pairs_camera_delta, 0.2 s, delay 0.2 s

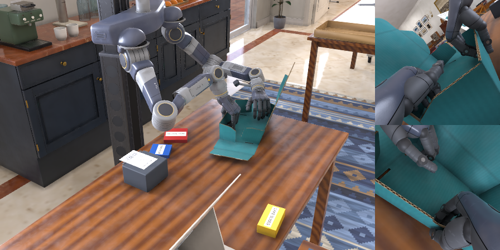R 174 -8 1712, -20 82 54, 91 36 -21, 0, tips 15 39 124, 21 52 124, 4 53 124, -12 52 121, -28 88 110. L 311 -32 1769, -4 100 -4, 2 4 100, 0, tips 60 -93 84, 23 -58 116, 5 -60 123, -12 -57 117, -31 -56 103. Base. Camera 1596, -3 -88 -48

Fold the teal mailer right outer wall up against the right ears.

R: position x=+0 y=+4 z=+3 rotation rx=+0.1 ry=+0.0 rz=+0.3 thumb thumb_x=+4 thumb_y=+27 thumb_z=-13 index index_x=-1 index_y=-13 index_z=-6 middle middle_x=+0 middle_y=-6 middle_z=-3 ring ring_x=+0 ring_y=-1 ring_z=+0 little little_x=+0 little_y=+1 little_z=+0 | L: position x=-13 y=+10 z=-2 rotation rx=-0.3 ry=-6.6 rz=-3.0 thumb thumb_x=+0 thumb_y=+0 thumb_z=+0 index index_x=+0 index_y=+1 index_z=+0 middle middle_x=+0 middle_y=+0 middle_z=+0 ring ring_x=+0 ring_y=+1 ring_z=+0 little little_x=+0 little_y=-1 little_z=+0 | base forward=+0 left=+0 turn_left=+0.0
